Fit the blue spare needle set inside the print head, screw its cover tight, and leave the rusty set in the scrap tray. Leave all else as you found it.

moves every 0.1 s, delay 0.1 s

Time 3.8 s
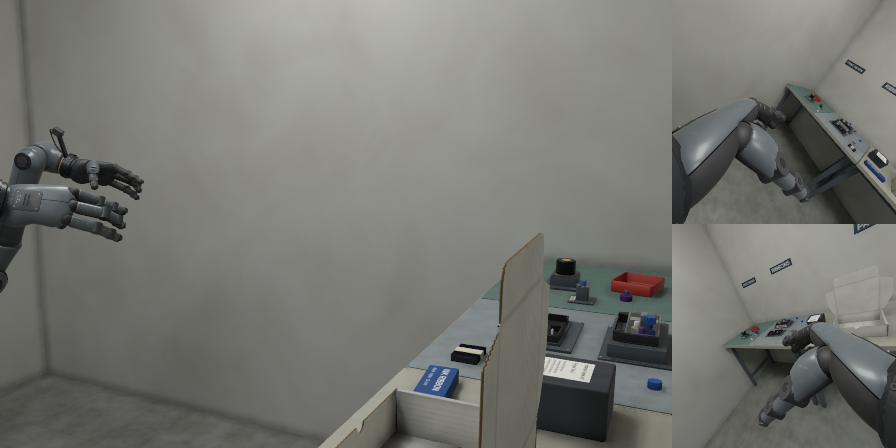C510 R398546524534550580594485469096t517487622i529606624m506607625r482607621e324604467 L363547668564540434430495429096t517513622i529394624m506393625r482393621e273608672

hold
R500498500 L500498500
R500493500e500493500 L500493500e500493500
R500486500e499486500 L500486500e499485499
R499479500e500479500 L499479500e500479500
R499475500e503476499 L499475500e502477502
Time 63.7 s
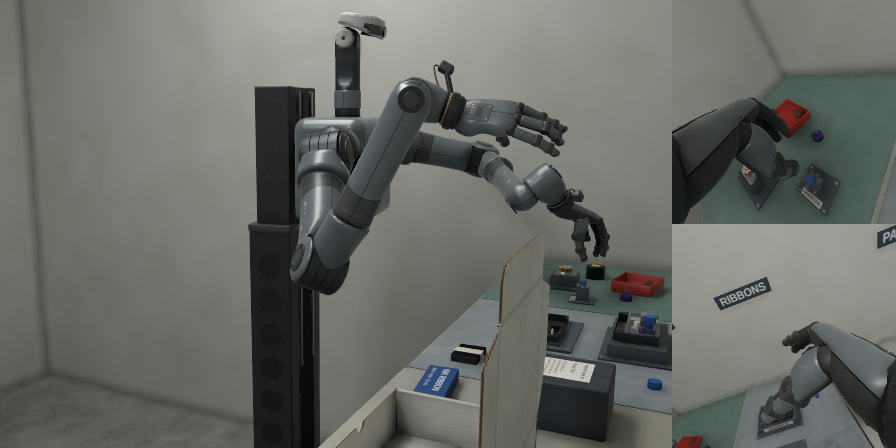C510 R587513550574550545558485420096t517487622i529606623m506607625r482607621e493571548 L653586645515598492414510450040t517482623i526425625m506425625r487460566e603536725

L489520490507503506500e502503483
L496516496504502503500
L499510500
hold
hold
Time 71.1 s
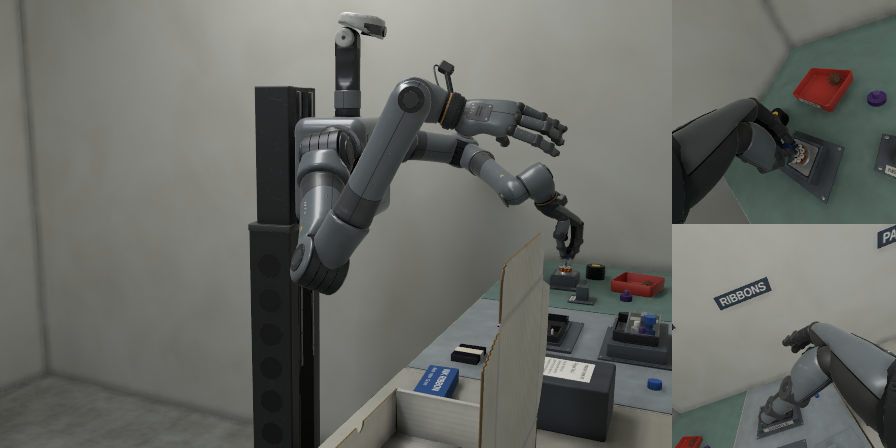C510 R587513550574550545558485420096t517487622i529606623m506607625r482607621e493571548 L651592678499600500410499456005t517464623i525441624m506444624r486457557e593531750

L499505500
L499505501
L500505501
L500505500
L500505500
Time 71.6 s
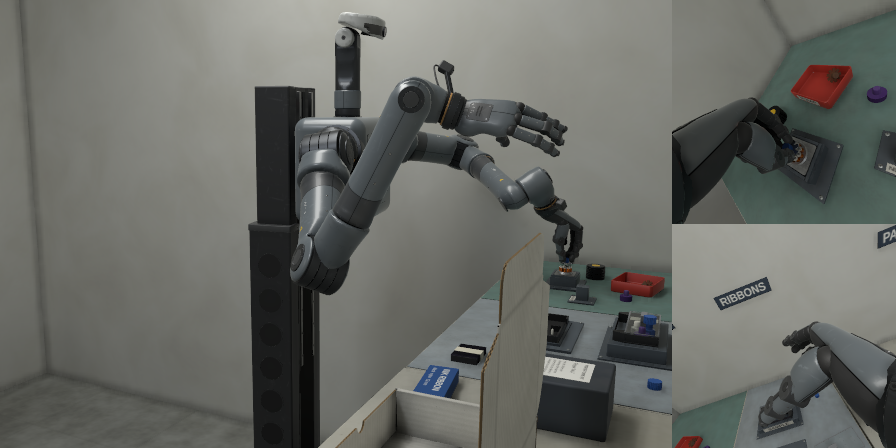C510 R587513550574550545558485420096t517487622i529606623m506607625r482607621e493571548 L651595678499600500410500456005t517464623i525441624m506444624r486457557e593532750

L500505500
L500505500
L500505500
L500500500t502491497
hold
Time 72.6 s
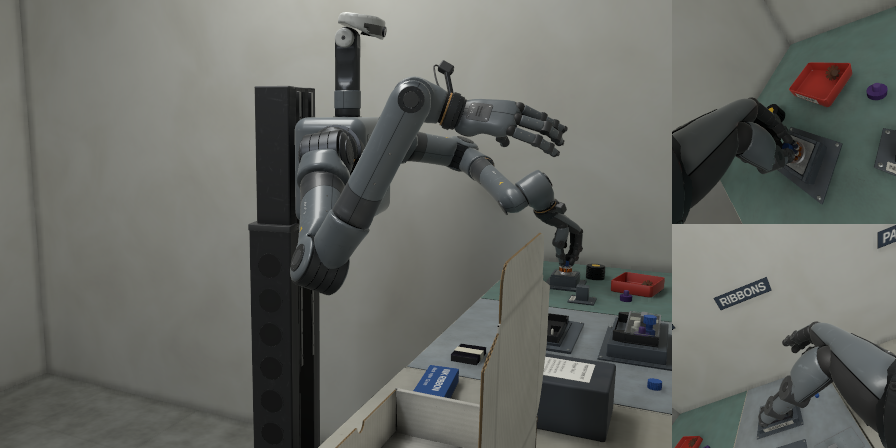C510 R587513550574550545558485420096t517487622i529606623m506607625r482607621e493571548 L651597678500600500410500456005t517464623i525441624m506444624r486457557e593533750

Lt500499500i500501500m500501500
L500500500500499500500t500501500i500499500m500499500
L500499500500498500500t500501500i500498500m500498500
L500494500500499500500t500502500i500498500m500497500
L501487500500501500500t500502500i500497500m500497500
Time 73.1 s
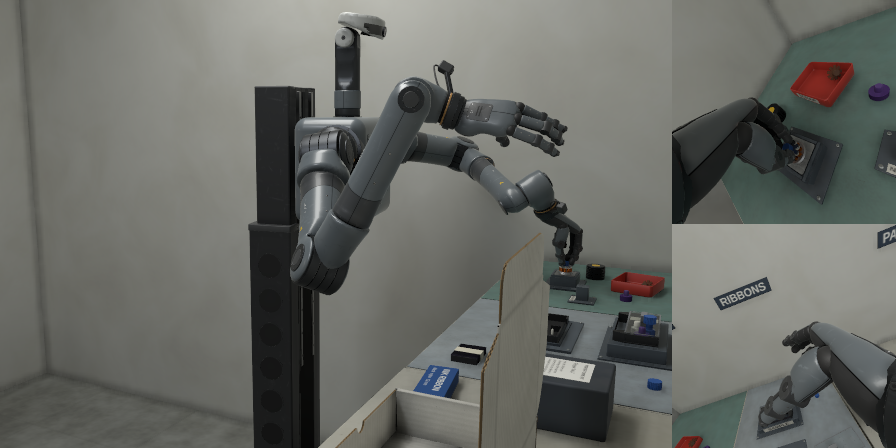C510 R587513550574550545558485420096t517487622i529606623m506607625r482607621e493571548 L651597678500600500411500454008t517466623i525440625m506443624r486457557e593533750

L508481505500502499500t500507500i501493500m500491500r500501502
L516481512500502499500t500512500i501488500m500487500r500501505
L528488521t500517500i501484500m500483500r500501505
L538496527t500519500i502483500m500482500r500501505
L542500529t500519500i502482500m500481500r500501505
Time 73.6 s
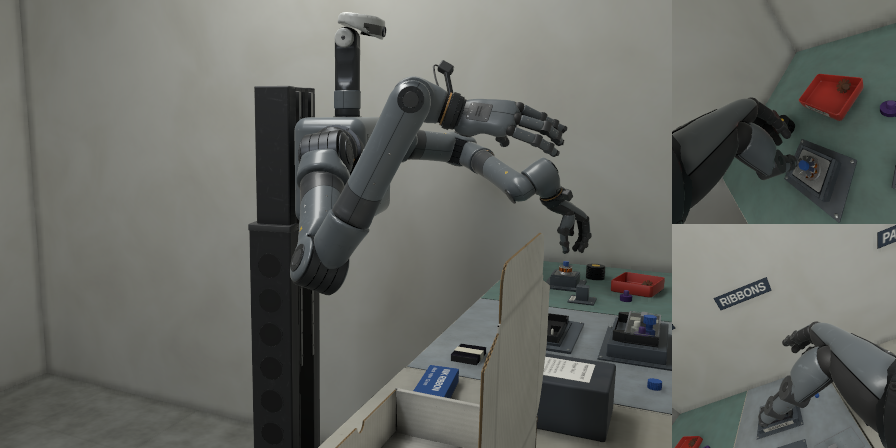C510 R587513550574550545558485420096t517487622i529606623m506607625r482607621e493571548 L658589683500600500410500456033t517477624i526428625m506429624r487458561e592529752

L541501528500500500500t500519500i502482500m500482500r500501504e501496499
L533507524t500515500i501487500m500486500r500501503
L524514518
L513518510i500497500m500496500
L505515503
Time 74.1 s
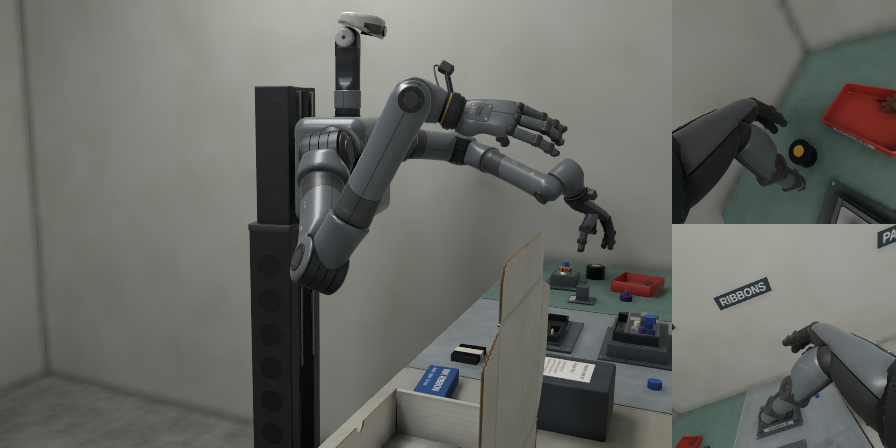C510 R587513550574550545558485420096t517487622i529606623m506607625r482607621e493571548 L678592696500600500410500456082t516503624i528404625m506404624r487460566e592529751

L501509500
hold
L499500500
hold
hold
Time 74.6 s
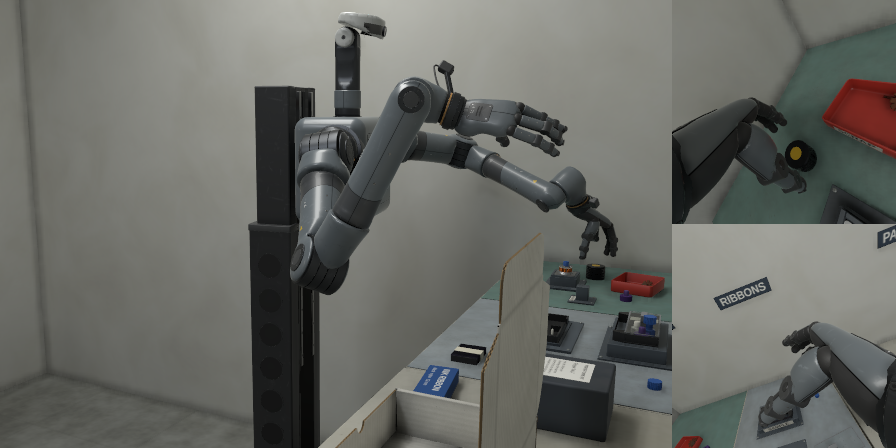C510 R587513550574550545558485420096t517487622i529606623m506607625r482607621e493571548 L679596697500600500410500456085t516504624i528403625m506403624r487460566e592531751

hold
L500509500t500495500i500505500m500506500
L500517501t500489500i499511500m500511500
L500522501t500489500i499511500m500512500
L500521500t500489500i499511500m500512500
L499518500t500489500i499511500m500512500
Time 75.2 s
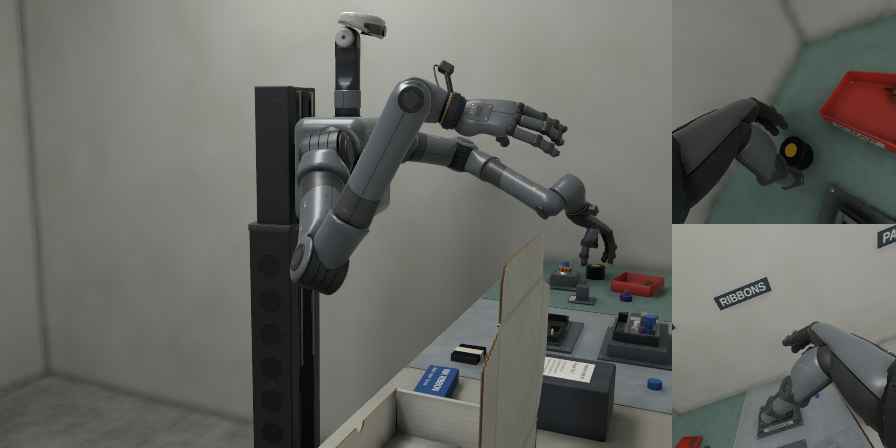C510 R587513550574550545558485420096t517487622i529606623m506607625r482607621e493571548 L679602697500600500410500456066t517495624i527412625m506412624r487460566e593534750

L500510500t500490500i499511500m500512500
L499505500t500490500i500505500m500505500
L499502500t500498500i499505500m500504500
Lt501497499
Lt501487498i499509499m500508498r500500498
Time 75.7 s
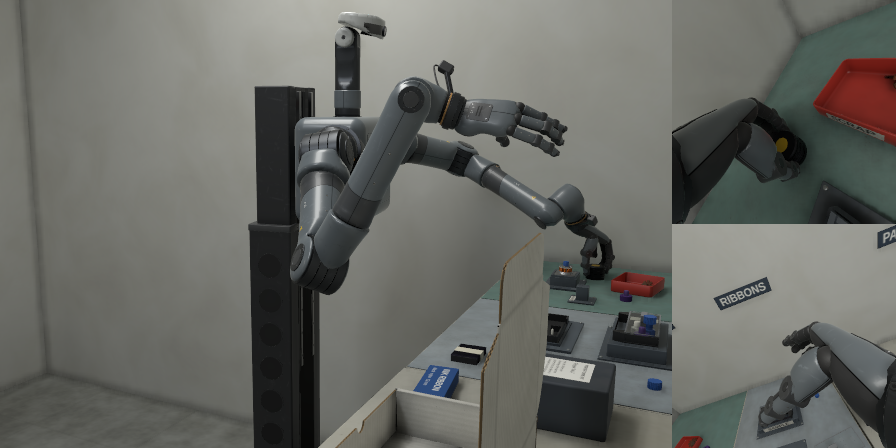C510 R587513550574550545558485420096t517487622i529606623m506607625r482607621e493571548 L679607697500600500410500456044t516484624i526423625m506424625r487460566e593537749

Lt502475494i499512497m500512496r500500497
Lt502472494i499513497m500512496
L500499500t503471493i499515497m500514496r500500497
L500494500t503473494r500500497
L500486500t503475494i499514497m500513496
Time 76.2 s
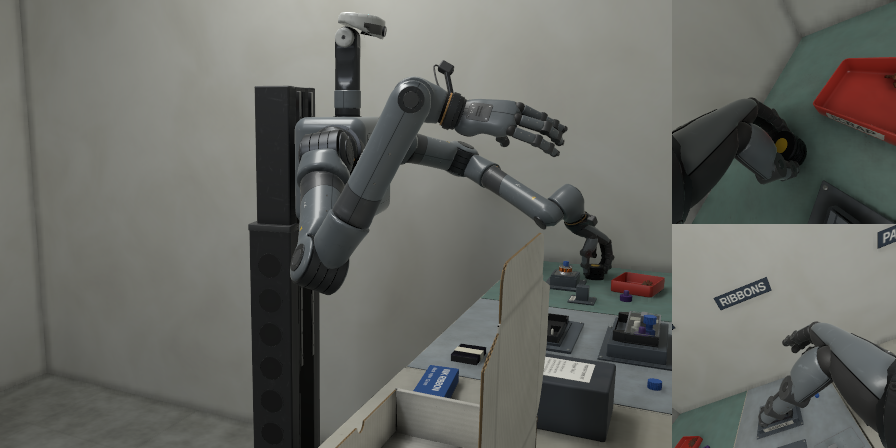C510 R587513550574550545558485420096t517487622i529606623m506607625r482607621e493571548 L679607697500600500410500456041t516483623i526426625m506427624r487460563e593537749

L499476499t503477495i499513497m500512497r500500497e501486503
L497468497t502479496i499511498m500510497
L490462492t502481497i499510498m500510498r500499497
L482462487500500501500t502482497m500509498
L473471481t502483497i499509498r500499498
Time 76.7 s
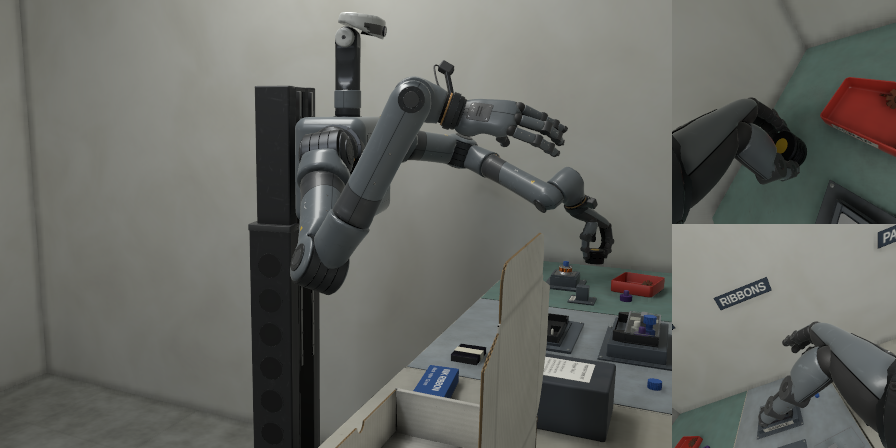C510 R587513550574550545558485420096t517487622i529606623m506607625r482607621e493571549 L677594696500600500410500456041t516484623i526426625m506427624r487459559e592530751

L466482476t502484498m500508498r500499499
L462491472i499508499r500499499e501497499
L462498472r500499499e503500496
L468507477t502483497e502505497
L476514484e503508495
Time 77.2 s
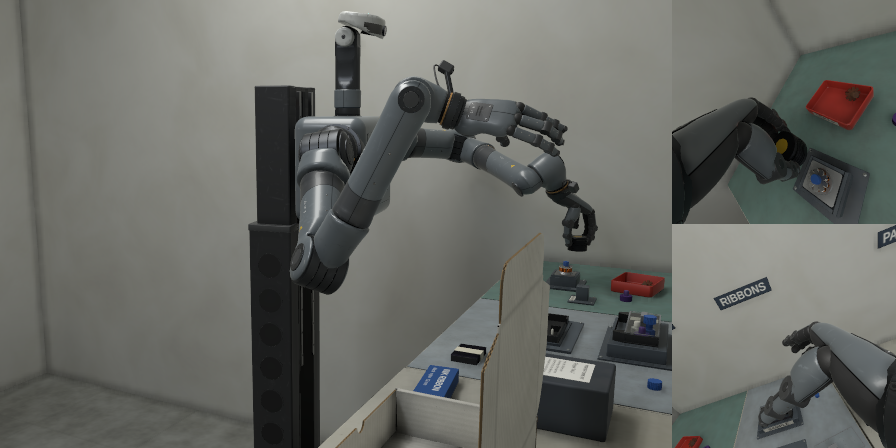C510 R587513550574550545558485420096t517487622i529606623m506607625r482607621e493571549 L659585683500600500410500456041t516484624i526426625m506427625r486458557e592527752

L486516491
L495515497t501485498
L499509499
hold
hold
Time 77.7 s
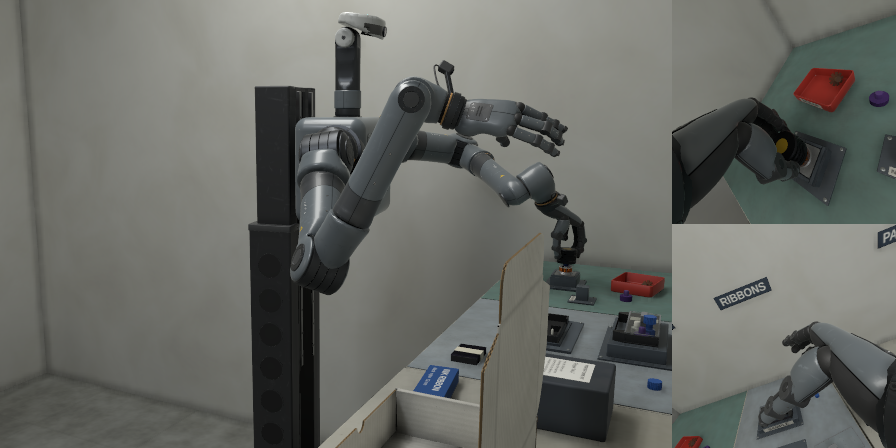C510 R587513550574550545558485420096t517487622i529606623m506607625r482607621e493571548 L652592678500600500410500456041t517484624i526426625m506427625r486457556e593531751

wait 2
L500501501
L500503501
L500504501500501499500
L500505500
L500505500500500500500
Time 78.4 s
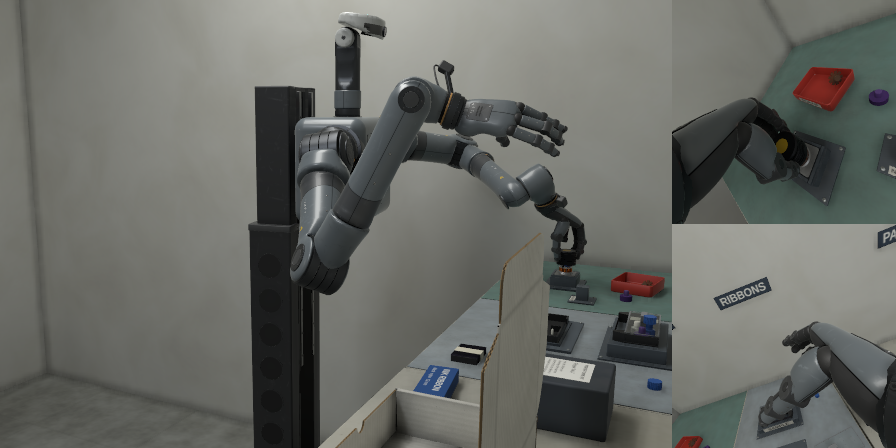C510 R587513550574550545558485420096t517487622i529606623m506607625r482607621e493571548 L652593678500600500410500456041t517484624i526426625m506427625r486457556e592531751

L500505500
L500505500
L500505500
L500504500
L500504500
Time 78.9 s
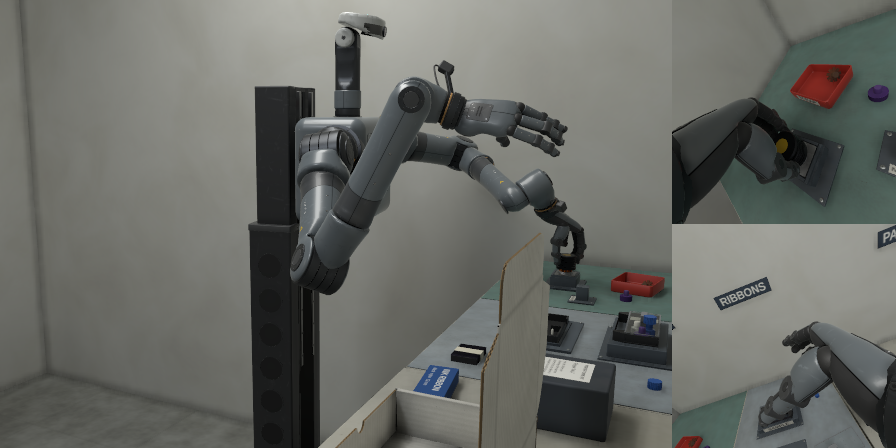C510 R587513550574550545558485420096t517487622i529606623m506607625r482607621e493571548 L652596678500600500410500456041t517484624i526426625m506427625r486457556e592533750

L499505500
L499505500
L500505500
L500500500
hold
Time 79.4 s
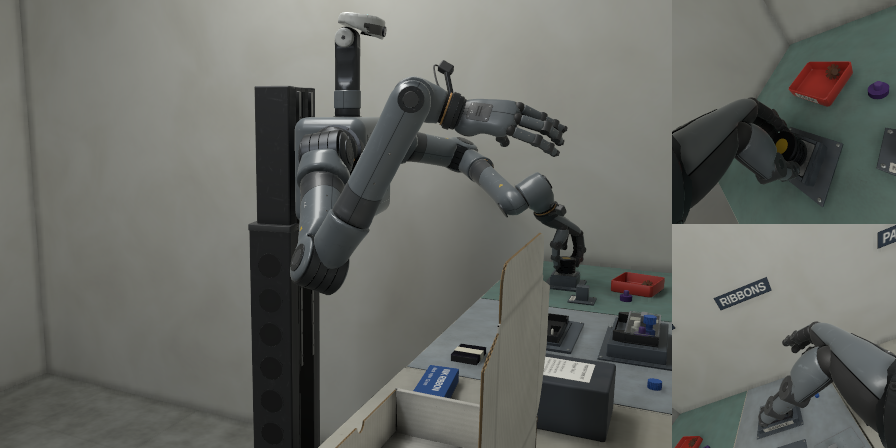C510 R587513550574550545558485420096t517487622i529606623m506607625r482607621e493571548 L652598678500600500410500456041t516485624i526426625m506427625r486457556e592534750

hold
hold
hold
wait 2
L500500500500513500500
L500501500500534500500
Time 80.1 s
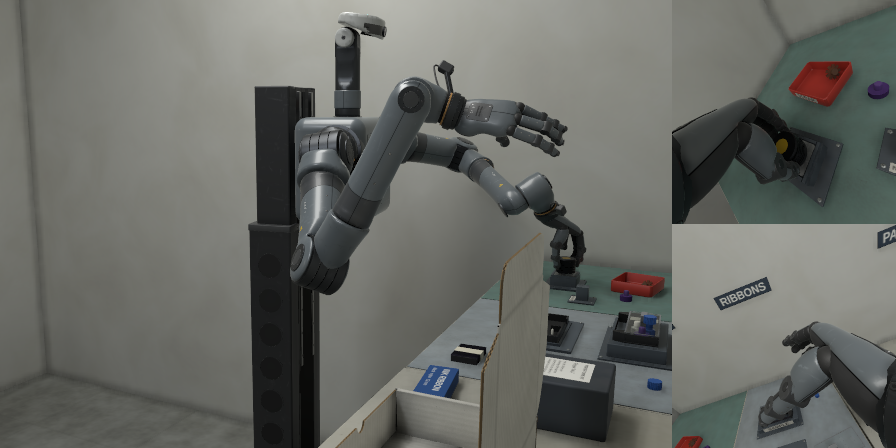C510 R587513550574550545558485420096t517487622i529606623m506607625r482607621e493571548 L652598678500600500410500456041t516485624i526426625m506427625r486457556e592534750

L500501500500547501500
L499502500499551501500
L499502500499552501500
L499501500499552501500
L499502500499550501500
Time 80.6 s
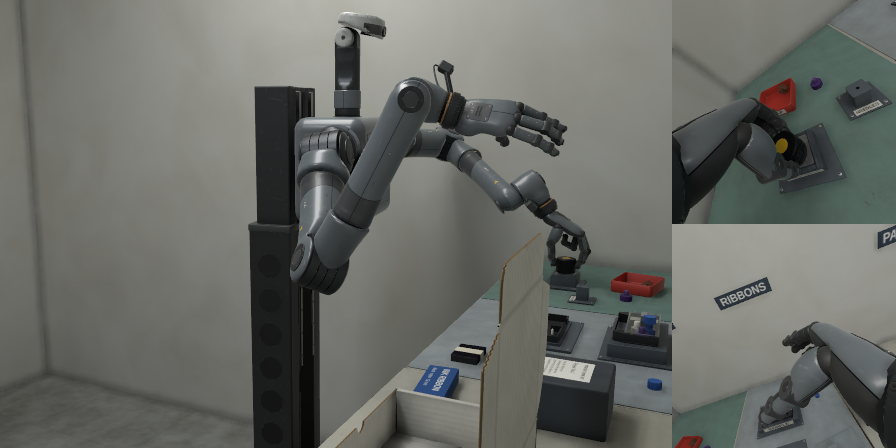C510 R587513551574550545558485420096t517487622i529606623m506607625r482607621e493571548 L652598678500600501407499536041t516484624i526426625m506427625r486457556e583525762

L499501500496545503500
L498501499495539508500
L497501499498544506500
L498502500501557497500
L499503501500564493500
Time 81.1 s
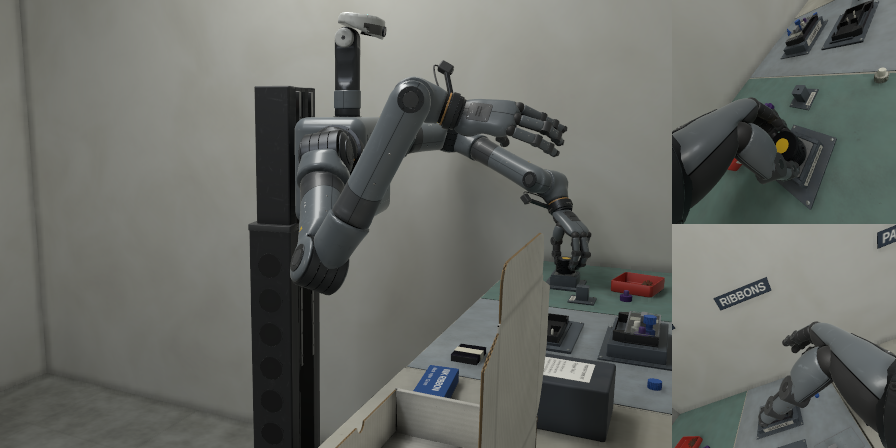C510 R587513550574550545558485420096t517487622i529606623m506607625r482607621e493571548 L652598678494600499465499594041t516484624i526426625m506427625r486457556e587520759

L499502501499560496500
L499502501499554500500
L500502501500552501500
L500502501501551500500
L500502501501552500500
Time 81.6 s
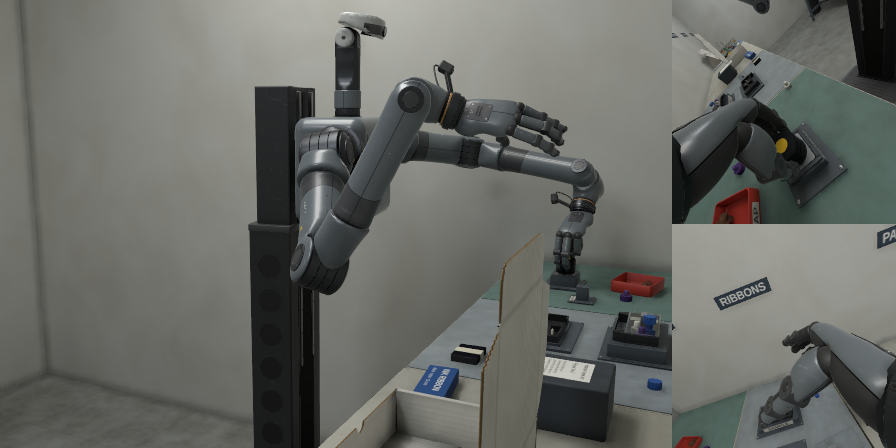C510 R587513550574550545558485420096t517487622i529606623m506607625r482607621e493571548 L651598678500600498566501575041t516484624i526426625m506427625r486457556e598532741

L500502501501551500500
L500501501501551500500
L500501501501551500500
L501501501501551500500
L501501501501546500500
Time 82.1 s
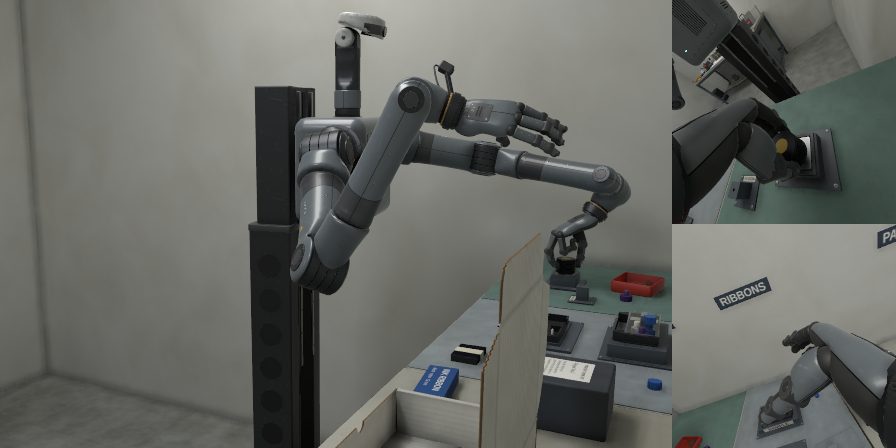C510 R587513550574550545558485420096t517487622i529606623m506607625r482607621e493571548 L651598678499600498599501488041t517484624i526426625m506427625r486457556e605535720

L501502501501539499500
L501502501501526499500
hold
hold
L500500500500500500500
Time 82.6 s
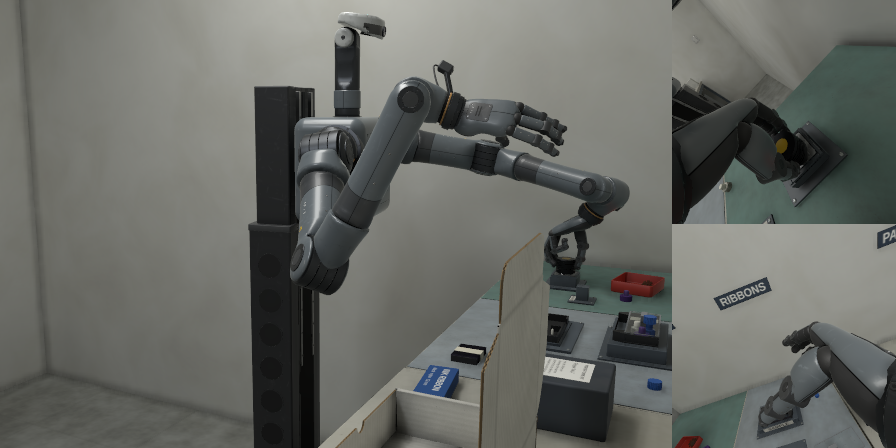C510 R587513550574550545558485420096t517487622i529606623m506607625r482607621e493571548 L651598678498600499576501435041t517484624i526426625m506427625r486457556e605534717

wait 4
L500500500500500500500
hold
hold
hold
L501501501t500490499i500505499m500505499
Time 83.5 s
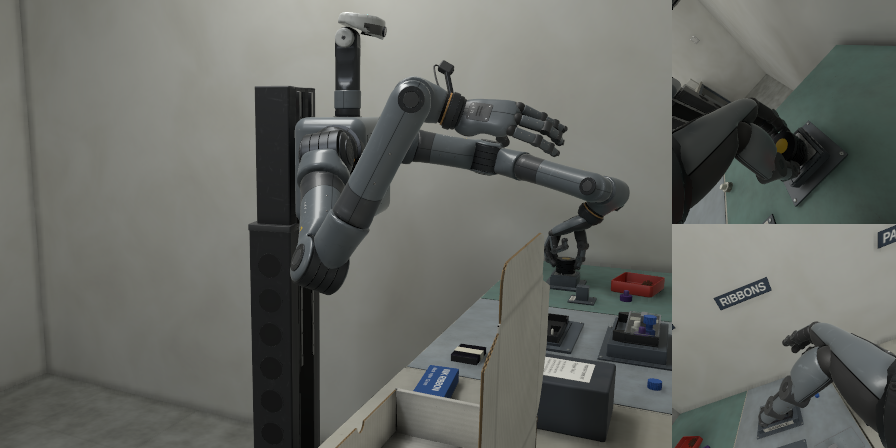C510 R587513550574550545558485420096t517487622i529606623m506607625r482607621e493571548 L651598678498600498576500435041t517484624i526426625m506427625r486457556e605533718

L501502501501499499500t500498500i500501500m500501500e502495497
L501502501501498499500t500501500i500499500m500499500e502493497
L501502501500495500500t501501500i500498500m500499500e502493497
L501501501500478500500t501502500i500498500m500498500e502490497
L501500500501459500500t501502500i500497500m500498500e500491500
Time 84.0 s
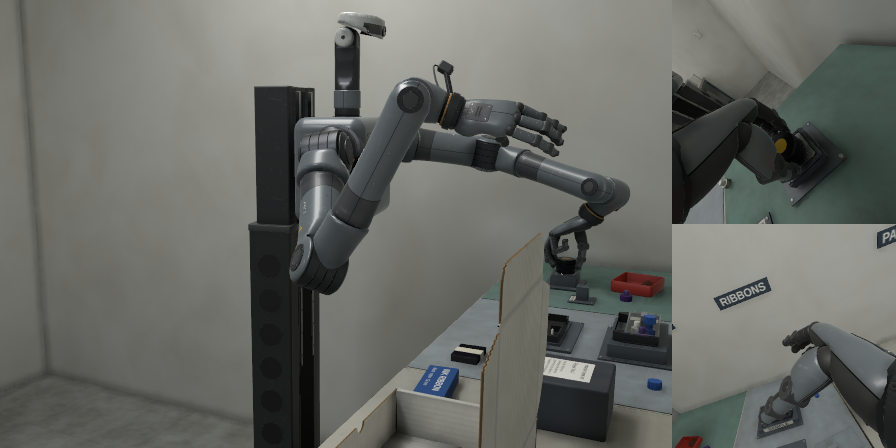C510 R587513550574550545558485420096t517487622i529606623m506607625r482607621e493571549 L651599678499600499581501442045t516487624i526424625m506425625r486457556e606531717

L501499500501450500500t500506500i501492500m500491500r500501502
L500500500501449500500t500505500m500490499r500501505e496499519
L500500501500449500500t500502500m500493500r500500506
L500499500500448500500m500498500r500501505
L500499500500449500500m500501500r500501505
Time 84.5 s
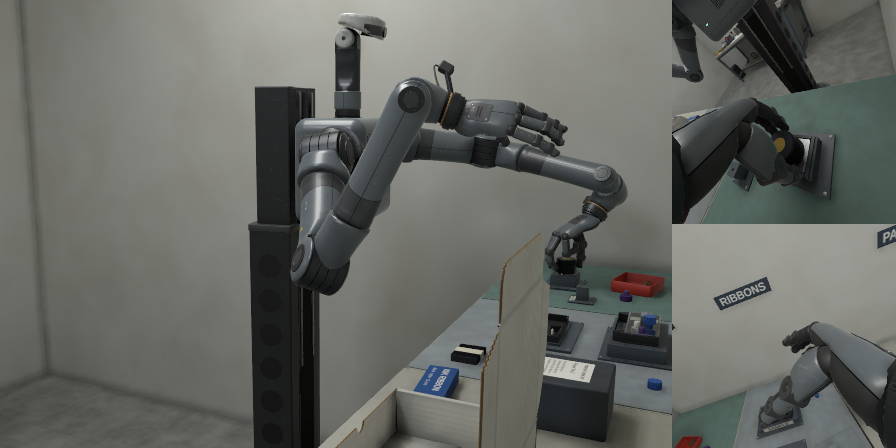C510 R587513550574550545558486420096t517487622i529606623m506607625r482607621e494572548 L652599678499600500595501531059t517491624i527416625m506415625r487458561e605529724

L500499500500449500500t500499500r500501504
L500499500500449499500r500501503e480488546
L500499501500448499500
L500499501500449499500r500500501
L500500500500450499500e477480532
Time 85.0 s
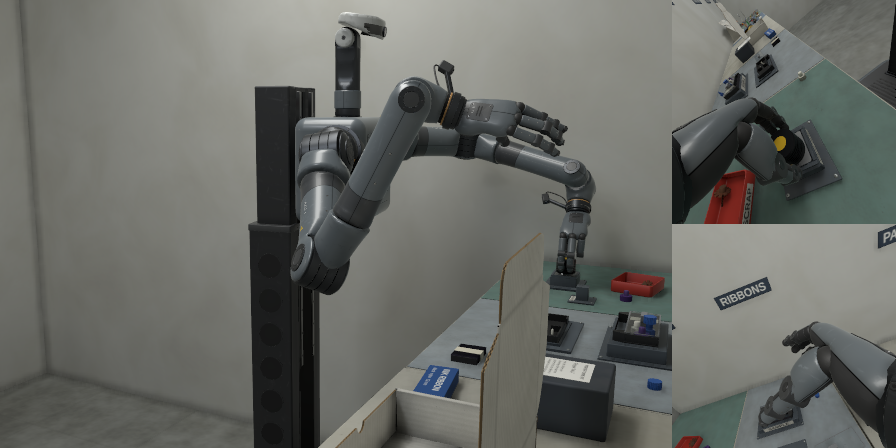C510 R587513551574550545558485420096t517487622i529606623m506607625r482607621e493571548 L652599678499600501529499596058t517490624i527416625m506416625r487460566e596524747

L499500499499456499500
L499499499499465499500
L499499500500468499500
L500499499500470499500
L499499498499472499500e493493506
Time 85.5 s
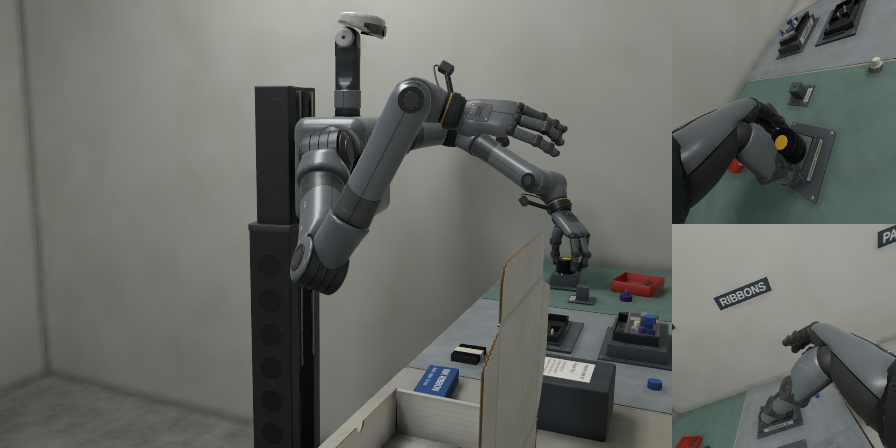C510 R587513550574550545558485420096t517487622i529606623m506607625r482607621e493571549 L652599679499600501456499590058t517490624i527416625m506416625r487460567e586515758

L498500499499473499500
L498500499500471500500
L500500499500466500500
L501500499500461499500
L501500499500457499500e509511492
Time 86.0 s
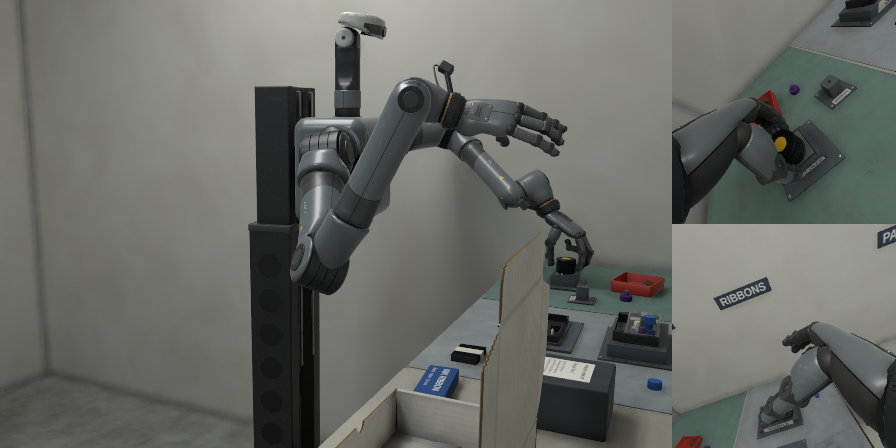C510 R587513551574550545558485420096t517487622i529606623m506607625r482607621e493571548 L652599678499600500414499551058t517490624i527416625m506416625r487460567e584517761

L501499499500452499500
L501499499501449499500
L500500499501448499500
L500500500501449499500e524517466
L500500500501449500500
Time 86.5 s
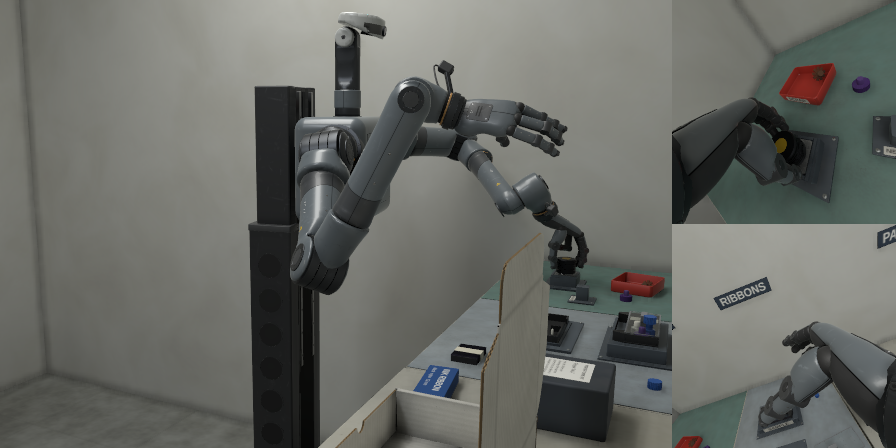C510 R587513550574550545558485420096t517487622i529606623m506607625r482607621e493571549 L652599678500600499407500462058t517490624i527416625m506416625r487460567e592525752

L500499500501448500500
L500500499501448500500e517515461
L499500499501452500500
L499500499501457500500e511499469
L499500500501471501500e508491478
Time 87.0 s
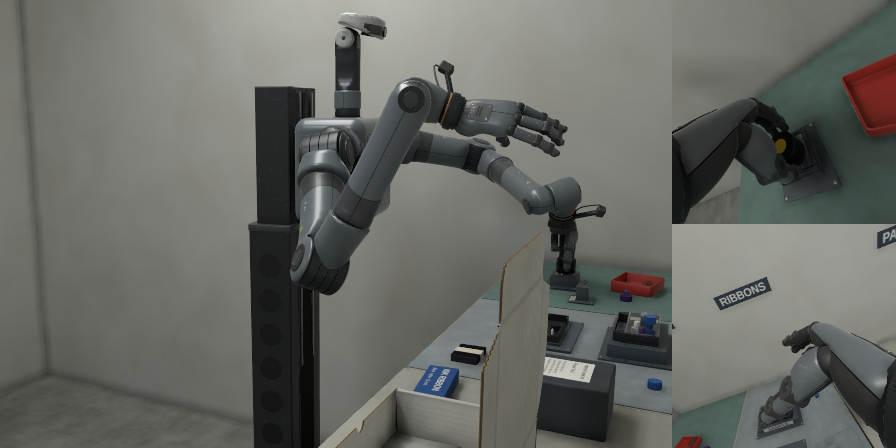C510 R587513550574550545558485420096t517487622i529606623m506607625r482607621e493571548 L652599678501600500475500403058t517490624i527416625m506416625r487460567e602534733

L500498500500488500500
hold
L499500500500500501500
L500500500
L500500500500500500500
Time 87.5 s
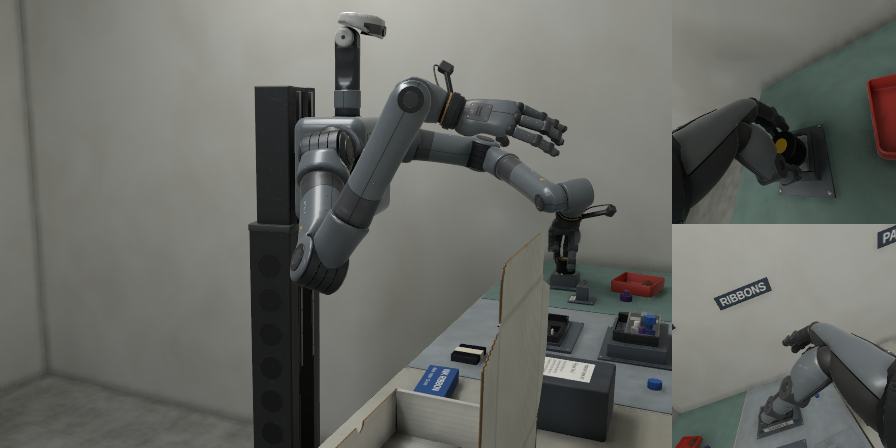C510 R587513551574550545558485420096t517487622i529606623m506607625r482607621e493571549 L652599678500600501493501400058t517490624i527416625m506416625r487460567e604532728

L500500500t500494500i500505500m500506500
L499500500500501500500t500489500i499511500m500511500
L499500499500502500500t500496500i500501500m500502500
L500499499500502500500t501487498i500505499m500505498r500500498
L500499500500502500500t502478495i499508498m500508497r500500497
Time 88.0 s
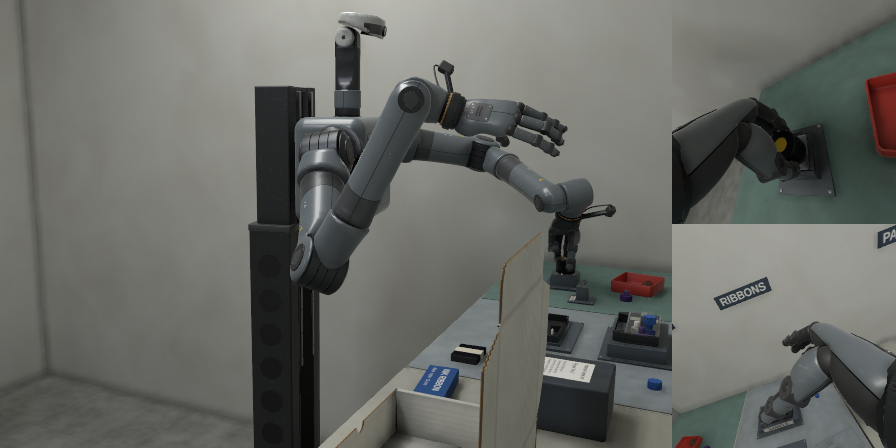C510 R587513550574550545558485420096t517487622i529606623m506607625r482607621e493571549 L652599678500600501492501400046t517484624i526421625m506422625r487460567e604532728

L500500500t502473494i499513498m500512497
L500501501500508500500r500500497
L500502501500518500500t502473493i499516497m500515496r500500497
L500502501500531500500
L500502501500543501500r500500497
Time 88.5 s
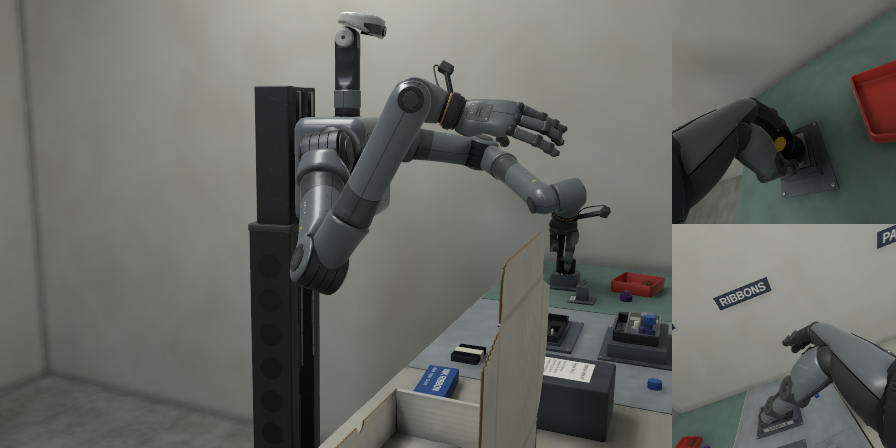C510 R587513550574550545558485420096t517487622i529606623m506607625r482607621e493571549 L652599678501600501472501404041t517481623i526423624m506424624r487460562e603531730

L500502501500549501500i499514498m500514497
L500502501499551501500
L500502500499551501500t503474493i499512498m500512497r500499497
L500503500500550501500t502475494
L500502500500550501500t502478495i499510498m500510497
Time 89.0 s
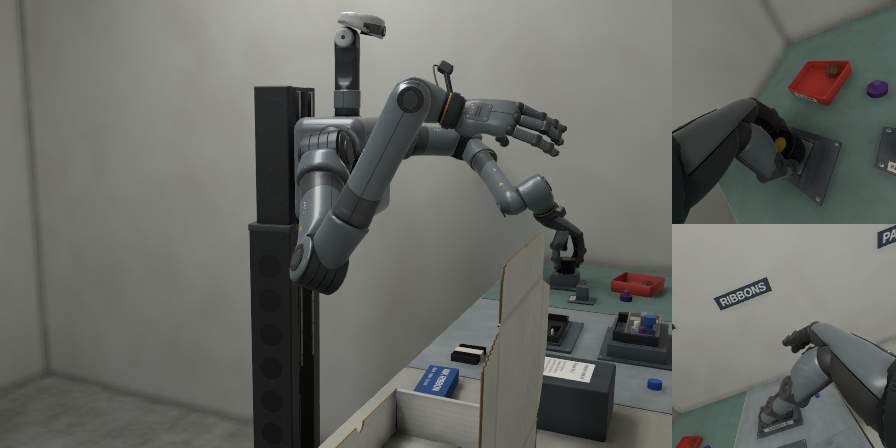C510 R587513551574550545558485420096t517487622i529606623m506607625r482607621e493571549 L652599678500600501407501465041t517481623i526424625m506425624r487459558e595525748

L499502500499551501500t502479496m500510498r500499499
L499503500499552501500t502480496i499509499m500509498
L499502500500551501500r500499499
L499502501500551502500t502479496
L502500499497545503500m500510498
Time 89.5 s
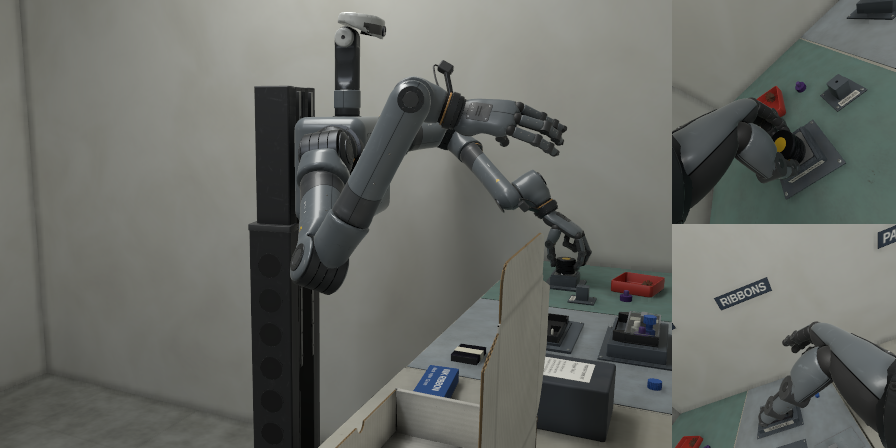C510 R587513551574550545558485420096t517487622i529606623m506607625r482607621e493571549 L651599678500600502417499556041t517482624i526423625m506424624r486458556e584517761

L509498501496534505500t502478495i499511498
L503501500496531511500
L494503497497542511500
L494504498498562500500
L497503500497575491500t500477495m500510498
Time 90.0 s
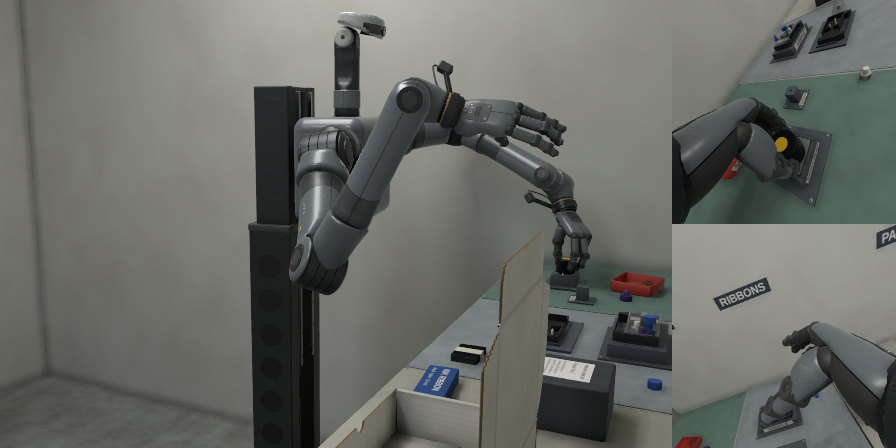C510 R587513550574550545558485420096t517487622i529606623m506607625r482607621e493571549 L651599678491600501478497598041t517482624i526424624m506425624r486457556e589514755

L499502500496569492500
L500502500498558498500t501476494
L500502499500553501500m500511497
L500502499500551501500
L500502499500551501500
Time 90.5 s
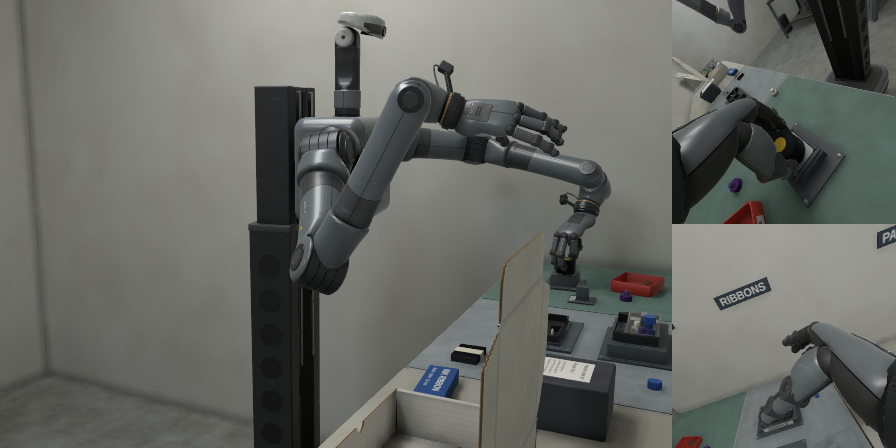C510 R587513550574550545558485420096t517487622i529606623m506607625r482607621e493571549 L652599678501600498581500559041t517481623i526424624m506424624r486457556e601528737

L499501499501551500500
L499501499501551500500
L500501500501551501500
L500501500501547501500
L499502500501540501500
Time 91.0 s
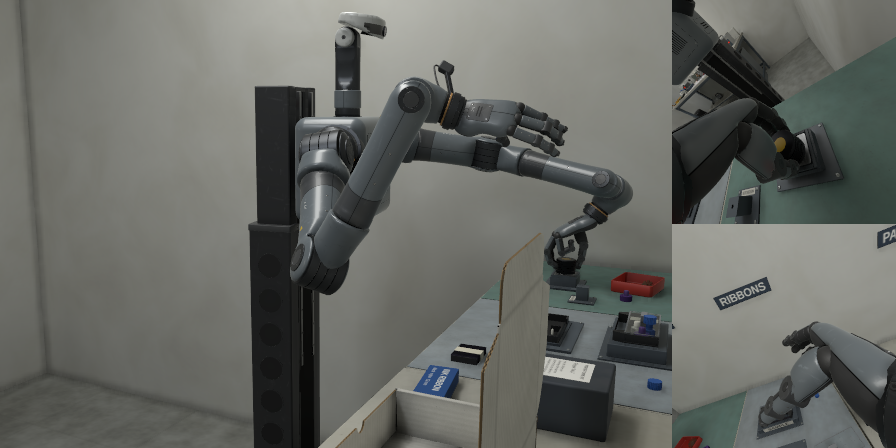C510 R587513550574550545558485420096t517487622i529606623m506607625r482607621e493571548 L652599678499600498595500469041t516481623i526424624m506424624r486457556e606531718

L499502500501528501500
L499501500500513500500
hold
hold
hold
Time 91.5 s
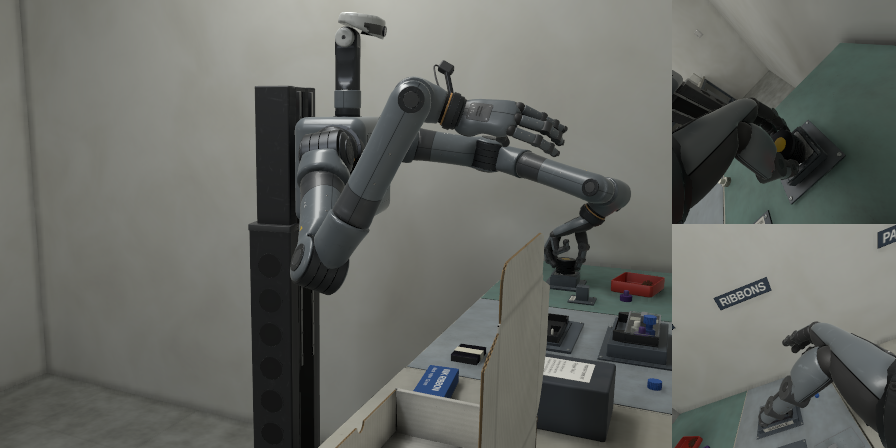C510 R587513550574550545558485420096t517487622i529606623m506607625r482607621e493571549 L652599678499600499579500439041t517482623i526424624m506424624r486457556e606531716

L500500500500500500500
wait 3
L499501500500499500500t502485497i500507499m500507498
L499501500500498501500t500496500i500502500m500502500e501497497
Lt500501500i500499500m500499500e501494497
L499501500500495500500t500501500i500498500m500498500e502492497
L500501501501477500500t500501500i500498500m500498500e501492497
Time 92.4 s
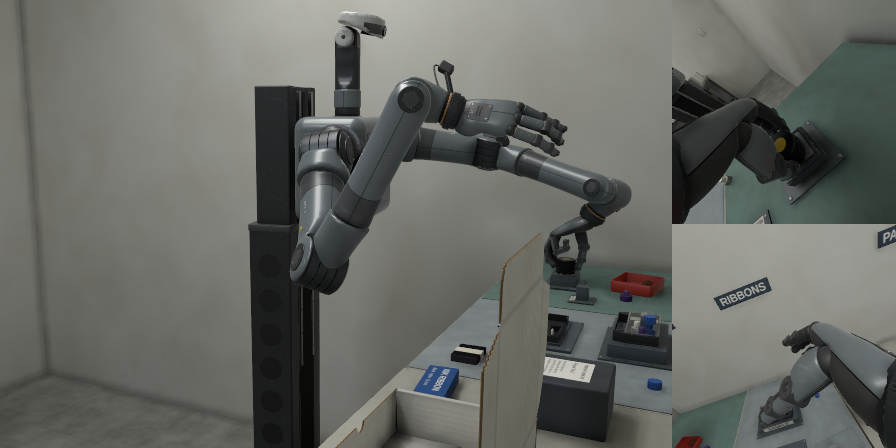C510 R587513550574550545558485420096t517487622i529606623m506607625r482607621e493571549 L651599678498600499581501441044t516484624i526423624m506423624r486457556e606530716

L500501501501459500500t500501500i500497500m500497500
L500500501501451500500t500506500i501494500m500494500r500501503e499499511
L500500501501448500500i500495500r500502506
L500499500501448500500t501505500r500503507
L499499500500449500500t501501500r500501506
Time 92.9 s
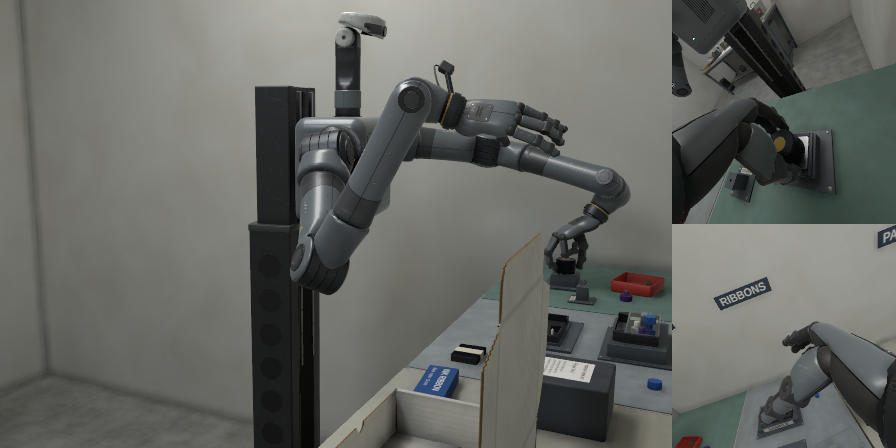C510 R587513550574550545558485420096t517487622i529606623m506607625r482607621e493571548 L652600678499600500599501517056t516490624i527417624m506417624r487459560e606528720

L500499501500449500500r500500505
L500499501500448500500
L500499501500448500500e479485547
L499498500500449500500
L499498500500449499500
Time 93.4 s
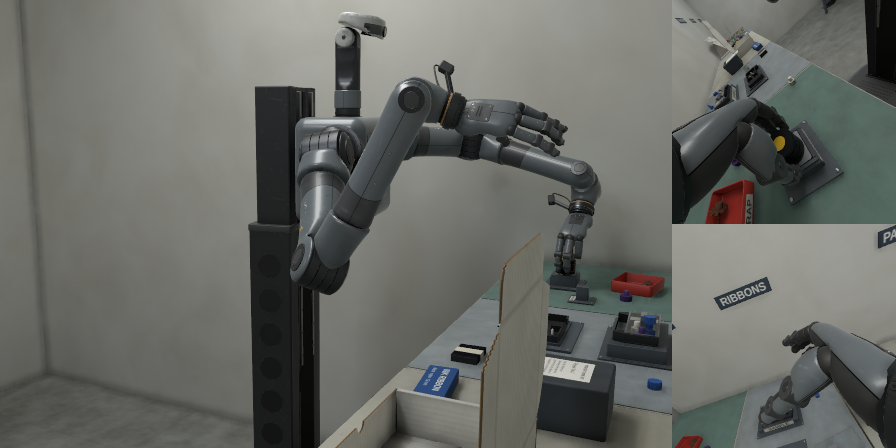C510 R587513551574550545558485420096t517487622i529606623m506607625r482607621e493571548 L652600678498600500542500591057t517490624i527417624m506417624r487460566e598525743

L499499500500450499500
L499499500500458499500e483479520
L500499499500467499500
L500499499500471499500
L499500500500473499500
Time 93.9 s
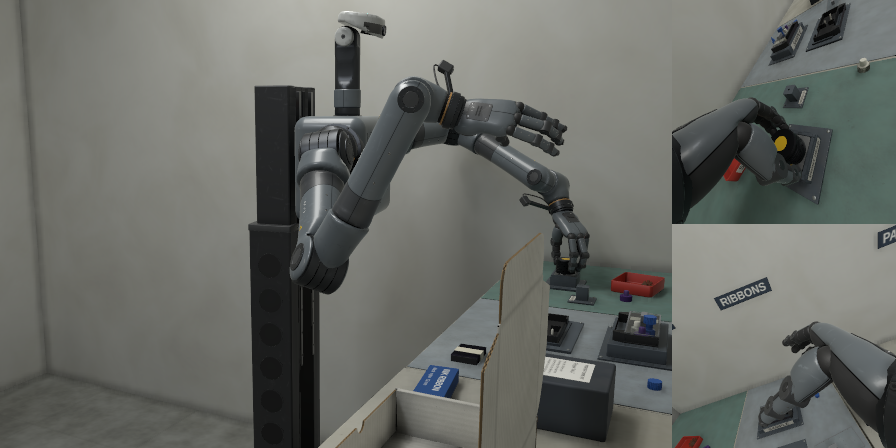C510 R587513551574550545558485420096t517487622i529606623m506607625r482607621e493571549 L652599678499600501465499594057t517490624i527417624m506417624r487460566e588514757

L499499499499474500500e494493505
L499499499499474500500
L499500499500474500500
L499500499501469500500
L500500499501462499500
